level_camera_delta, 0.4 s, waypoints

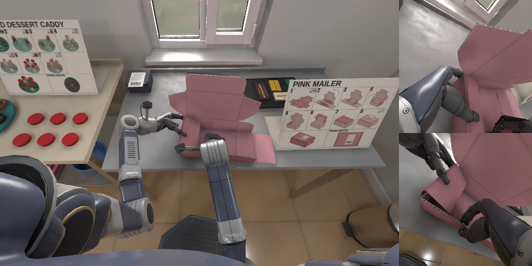R 35 616 311, -1 100 -3, 11 3 99, 11, tips 14 29 125, 22 55 123, 7 56 123, -10 42 57, -22 41 52. L -62 599 432, 91 40 -15, -2 -32 -95, 96, tips 15 11 122, 24 -99 126, 6 -106 126, -10 -41 66, -21 -39 59. Base. Head 10 57. Camera 1428, 0 83 55, 100 0 0

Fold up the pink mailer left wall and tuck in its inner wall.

R500481502525496504518t502493498i502514502m500513502r500498507l501498505 L500503499501500500487t492496500i499505501m500500500r500500499l500500500 B500500500
